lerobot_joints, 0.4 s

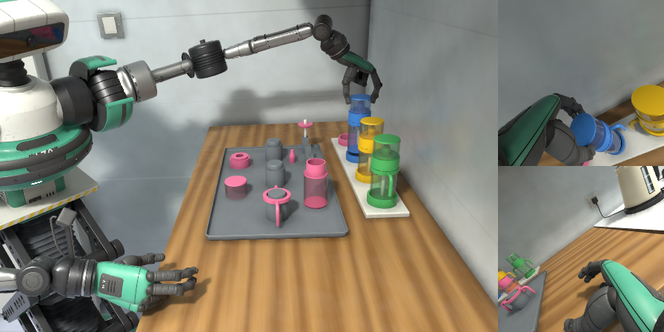R joints 66 48 -77 105 -136 10 -81, 547 27 46, -2 94 -34, 100 3 0, 74, tips 15 2 124, 24 91 125, 6 91 125, -10 40 66, -22 39 60. L joints 129 71 -107 47 76 -68 22, 533 718 196, 1 0 -100, -69 -73 -1, 51, tips 16 -14 124, 24 -80 126, 6 -80 125, -10 -43 56, -22 -42 51. Torso joints 199. Base. Camera 1083 -321 516, -63 66 -41, 74 67 -5
{"right_j1.pos": 66.3, "right_j2.pos": 48.0, "right_j3.pos": -77.1, "right_j4.pos": 105.5, "right_j5.pos": -135.8, "right_j6.pos": 9.8, "right_j7.pos": -80.9, "right_grip.pos": 77, "right_thumb_x.pos": 14.9, "right_thumb_y.pos": 2.0, "right_thumb_z.pos": 124.1, "right_index_x.pos": 24.2, "right_index_y.pos": 91.0, "right_index_z.pos": 125.0, "right_middle_x.pos": 6.1, "right_middle_y.pos": 91.2, "right_middle_z.pos": 125.0, "right_ring_x.pos": -10.1, "right_ring_y.pos": 40.2, "right_ring_z.pos": 65.8, "right_little_x.pos": -21.5, "right_little_y.pos": 39.1, "right_little_z.pos": 60.2, "left_j1.pos": 128.8, "left_j2.pos": 70.8, "left_j3.pos": -107.1, "left_j4.pos": 46.5, "left_j5.pos": 76.4, "left_j6.pos": -68.5, "left_j7.pos": 22.1, "left_grip.pos": 53, "left_thumb_x.pos": 15.6, "left_thumb_y.pos": -14.2, "left_thumb_z.pos": 124.5, "left_index_x.pos": 24.4, "left_index_y.pos": -80.3, "left_index_z.pos": 125.6, "left_middle_x.pos": 5.7, "left_middle_y.pos": -79.5, "left_middle_z.pos": 125.0, "left_ring_x.pos": -10.1, "left_ring_y.pos": -43.3, "left_ring_z.pos": 55.8, "left_little_x.pos": -21.8, "left_little_y.pos": -42.0, "left_little_z.pos": 51.1, "t1.pos": 199.5, "forward.pos": 0.0, "left.pos": 0.0, "turn_left.pos": 0.0}

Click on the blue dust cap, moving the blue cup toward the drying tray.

{"right_j1.pos": 66.3, "right_j2.pos": 48.0, "right_j3.pos": -77.1, "right_j4.pos": 105.5, "right_j5.pos": -135.8, "right_j6.pos": 9.8, "right_j7.pos": -80.9, "right_grip.pos": 77, "right_thumb_x.pos": 15.2, "right_thumb_y.pos": 1.8, "right_thumb_z.pos": 124.0, "right_index_x.pos": 24.1, "right_index_y.pos": 90.4, "right_index_z.pos": 125.0, "right_middle_x.pos": 6.1, "right_middle_y.pos": 90.5, "right_middle_z.pos": 125.0, "right_ring_x.pos": -10.2, "right_ring_y.pos": 40.3, "right_ring_z.pos": 65.7, "right_little_x.pos": -21.4, "right_little_y.pos": 38.8, "right_little_z.pos": 60.2, "left_j1.pos": 127.4, "left_j2.pos": 71.6, "left_j3.pos": -106.9, "left_j4.pos": 47.5, "left_j5.pos": 76.7, "left_j6.pos": -67.2, "left_j7.pos": 22.4, "left_grip.pos": 37, "left_thumb_x.pos": 17.5, "left_thumb_y.pos": -37.0, "left_thumb_z.pos": 120.5, "left_index_x.pos": 22.7, "left_index_y.pos": -68.1, "left_index_z.pos": 124.0, "left_middle_x.pos": 6.0, "left_middle_y.pos": -68.5, "left_middle_z.pos": 122.4, "left_ring_x.pos": -10.2, "left_ring_y.pos": -43.5, "left_ring_z.pos": 55.6, "left_little_x.pos": -22.1, "left_little_y.pos": -41.9, "left_little_z.pos": 51.6, "t1.pos": 199.5, "forward.pos": 0.0, "left.pos": 0.0, "turn_left.pos": 0.0}
